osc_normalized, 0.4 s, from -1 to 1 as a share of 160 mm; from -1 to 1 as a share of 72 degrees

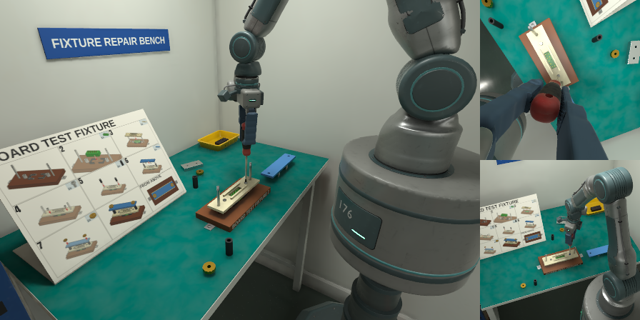R 334 -293 201, 1 -1 -100, -9 -100 1, 30. Base. Camera 589 408 483, -29 -85 -43, -95 32 0

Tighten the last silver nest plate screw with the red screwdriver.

[0.000, -0.003, -0.001, 0.000, 0.000, -0.016, 0.53, 0.000, 0.000, 0.000]
